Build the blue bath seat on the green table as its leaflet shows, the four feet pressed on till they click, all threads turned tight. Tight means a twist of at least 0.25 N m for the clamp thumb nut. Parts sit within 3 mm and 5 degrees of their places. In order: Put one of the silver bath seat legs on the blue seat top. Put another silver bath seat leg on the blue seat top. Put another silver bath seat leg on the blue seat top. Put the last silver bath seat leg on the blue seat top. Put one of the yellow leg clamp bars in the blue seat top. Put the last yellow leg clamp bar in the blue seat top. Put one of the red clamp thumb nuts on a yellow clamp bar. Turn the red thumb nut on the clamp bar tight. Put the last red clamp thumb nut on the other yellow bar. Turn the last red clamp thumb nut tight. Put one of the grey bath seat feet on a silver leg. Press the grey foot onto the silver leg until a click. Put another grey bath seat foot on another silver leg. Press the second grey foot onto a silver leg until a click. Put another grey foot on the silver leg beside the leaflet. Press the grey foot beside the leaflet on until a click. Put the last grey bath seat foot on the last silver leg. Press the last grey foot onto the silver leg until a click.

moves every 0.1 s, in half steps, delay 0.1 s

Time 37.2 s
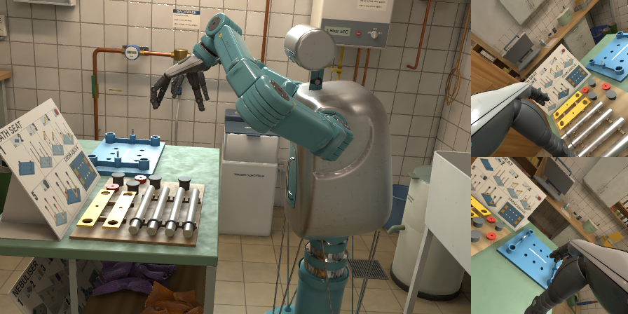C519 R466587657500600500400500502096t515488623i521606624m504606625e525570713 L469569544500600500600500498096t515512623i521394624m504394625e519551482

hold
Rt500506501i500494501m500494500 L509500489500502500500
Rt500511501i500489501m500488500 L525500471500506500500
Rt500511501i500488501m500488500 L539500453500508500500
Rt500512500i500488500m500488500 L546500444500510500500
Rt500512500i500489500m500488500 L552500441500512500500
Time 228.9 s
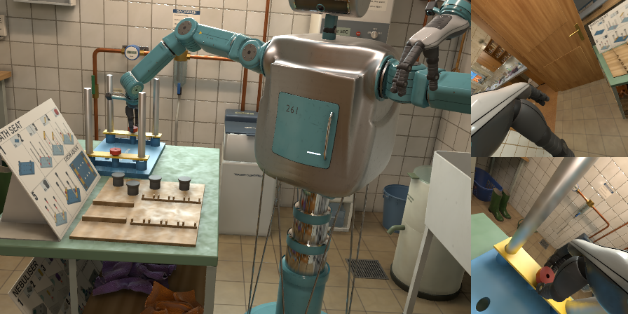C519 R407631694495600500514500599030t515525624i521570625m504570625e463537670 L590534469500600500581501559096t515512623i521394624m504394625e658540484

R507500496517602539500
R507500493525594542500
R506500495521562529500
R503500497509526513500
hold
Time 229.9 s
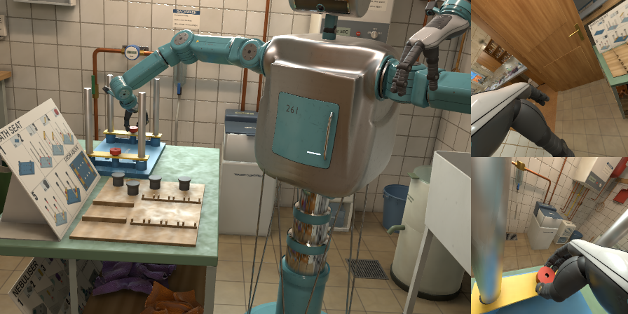C519 R407631694480597515559499581032t516524624i521570625m504571624e461544668 L590534469500600500581501559096t515512623i521394624m504394625e658540484

R494498505482402460500t500498500i500502500m500502500
R494500503490394463500t499499500
R494500500498390469500i500501500
R496500496505390473500
R499500496510392475500
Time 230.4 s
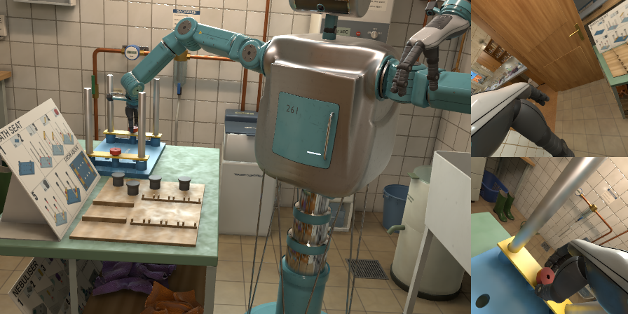C519 R407631693507600503469499595036t516521624i521572625m504572624e464532670 L590534469500600500581501559096t515512623i521394624m504394625e658540484

R499500496515392475500
R500502492527396473500
R500504489538400473500
R502504490540402482500e507492505
R506504492534406490500t499500500e516490515
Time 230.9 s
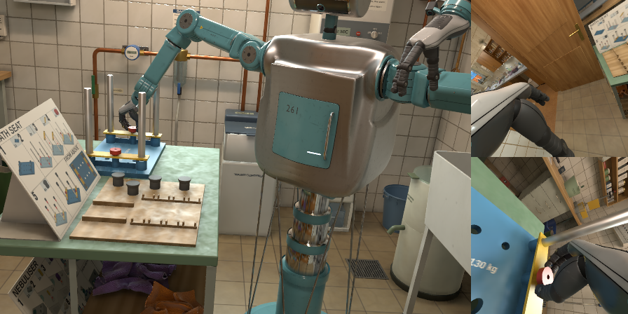C519 R407631693512591540404499530036t516521624i521572625m504572624e465527670 L590534469500600500581501559096t515512623i521394624m504394625e658540484

R506502495520436495500e515496516
R501500499507474499500
hold
Rt500499500m500501501
Rt500502500i500499500m500499501
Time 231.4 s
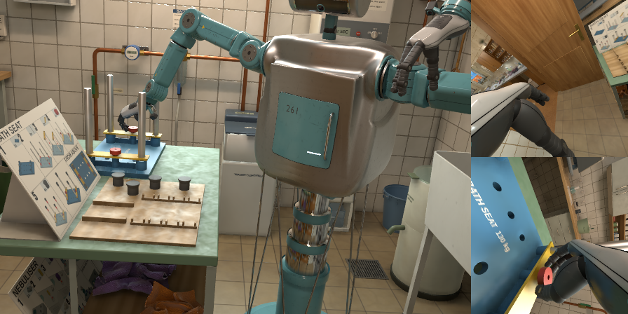C519 R407631692501587550400500501037t515521624i521572625m504573625e467526673 L590534469500600500581501559096t515512623i521394624m504394625e658540484

R500500500500502500500t500505500i500496500m500496500
R499500501499504499500m501495500
R499500501497508500500t500499500i500499500m500495500
R499498501496514501500t500503499i500499500m501500500
R496498504486546505500t501510498i500496499m500499499
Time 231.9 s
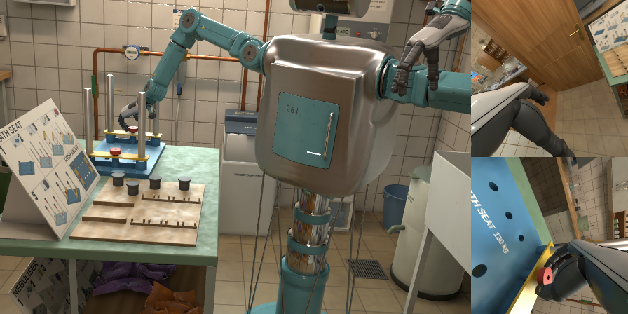C519 R407631693503588548400500507034t515521624i521570625m504569626e467526672 L590534469500600500581501559096t515512623i521394624m504394625e658540484

R493498507473582509500t502516496i499492498m500497498
R494496508461600517500t502517496i499491498m500495498
R497496508458600525500m500496499
R500496508468602530500
R501496507479608527500i500491498
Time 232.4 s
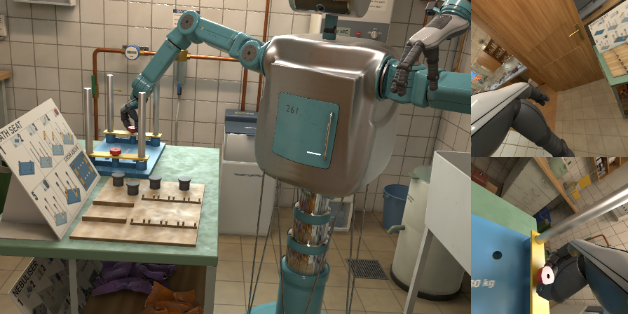C519 R407631693512599510438499579030t514524624i521570625m504569624e465529672 L590534469499600500581501559096t515512623i521394624m504394625e658540484

R500496506488612525500
R501498504493612525500
R504498502500610530500
R504498499507608534500
R504498496518604540500
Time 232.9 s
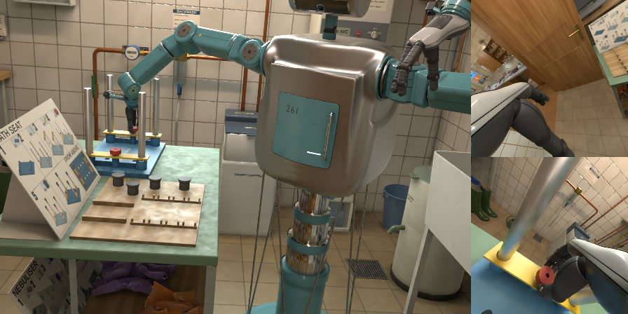C519 R407631693487599506541500591030t513524624i522570625m504569625e462540670 L590534469500600500581501559096t515512623i521394624m504394625e658540484

R506500495527596544500
R504500496520564531500t505515497
R501498499509526513500
hold
hold
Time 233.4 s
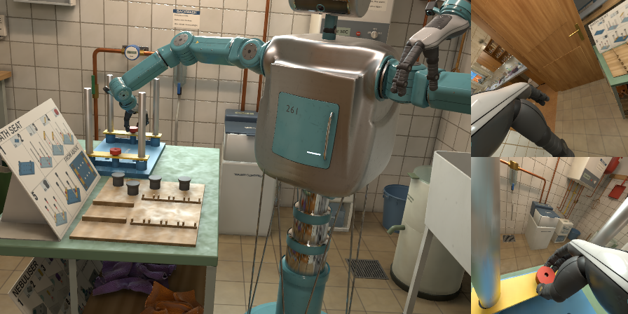C519 R408631693476594524572500569030t514524624i522570625m504569624e460547667 L590534469500600500581501559096t515512623i521394624m504394625e658540484

R500498503497494497500t503513497i499492498m500497499
R498498504493482493500t501505499i500497499m500499500
R497498506485452478500t500499500i500501500m500501500
R494496508479420465500i500501500m500502500
R493498507482400460500t500498500i500502500m500502500
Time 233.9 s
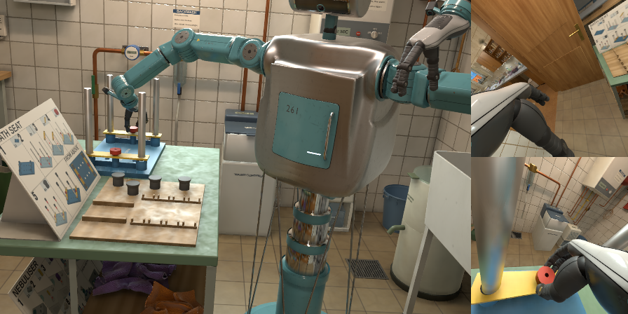C519 R407631694485599508546499589033t515522624i521571625m504570625e462542669 L590534469499600500581501559096t515512623i521394624m504394625e658540484

R493500501490392463500t499498500i500502500m500502500
R496500498498390469500
R497500497504390472500
R499500496510392475500
R499502493515394475500t501500500m500501500
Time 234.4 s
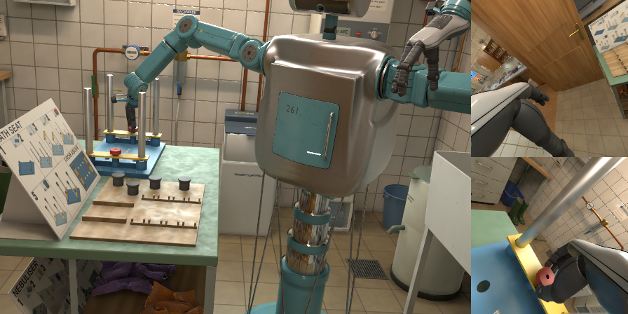C519 R407631693510599507450499587037t514520624i521573625m504572625e465530671 L590534469500600500581501559096t515512623i521394624m504394625e658540484

R500502492527396473500
R502504490538400473500
R502502490540402482500e507490505
R505504490534404490500m501501501
R505504493520436495500
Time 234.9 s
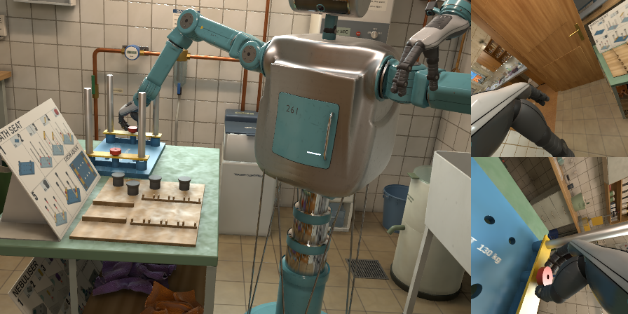C519 R407631693505588547401499513038t515520624i521573625m504573625e466526672 L590534469500600500581501559096t515512623i521394624m504394625e658540484

R503502497507474499500
hold
hold
R499500501500504500500t500502500i500498500m500497500
R499498501499506499500t500505500i500495500m500494500
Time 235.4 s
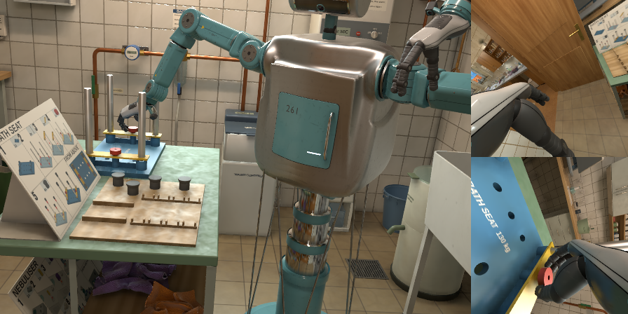C519 R407631692501587550400500502036t515521624i521572625m505572626e467526672 L590534469499600500581501559096t515512623i521394624m504394625e658540484

R499500501497508500500t500505500
R499498501494516503500t500501500i499500500m500497500
R496498504484550504500t501506499i499497499m500498499
R494498508471584507500t502512497i499493498m500496498
R497498508461600517500t502514497i500491498
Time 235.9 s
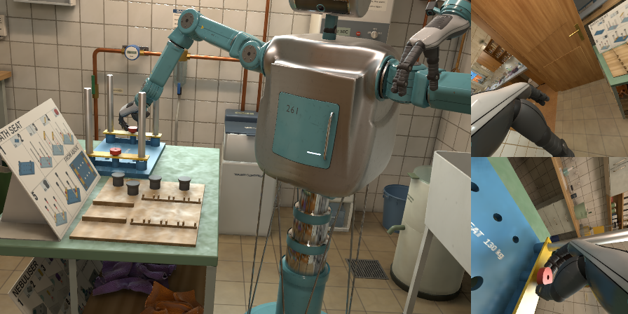C519 R407631693515594532411499545031t515523624i521570625m505569625e465527671 L590534469500600500581501559096t515512623i521394624m504394625e658540484

R500496508458600528500t502515496m500496498
R500496508468604530500t502515496i500491498m500496499
R500496506481608526500
R501498504490610525500
R503498503496610525500t504514497
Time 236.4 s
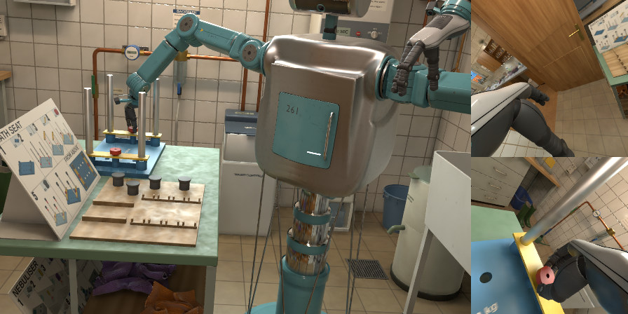C519 R407631693503600500486500599030t513524624i521570625m504569625e464533671 L590534469500600500581501559096t515512623i521394624m504394625e658540484

R503498500500608530500
R504498499507608534500
R504498496518604540500
R505500493527594541500
R503500497521558529500
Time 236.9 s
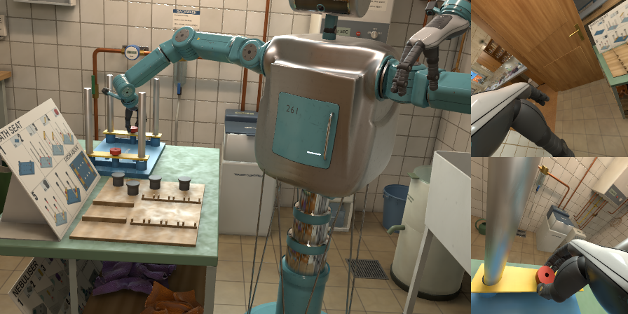C519 R408631693479596518565500576030t514525624i521570625m504569625e461545668 L590534469500600500581501559096t515512623i521394624m504394625e658540484

R500498500511522512500
Rt503512497i499492498m500498499
Rt504513497i499491498m500497499
Rt503511498i499493499m500498500
R500498503499494499500t501504499i500497499m500499500
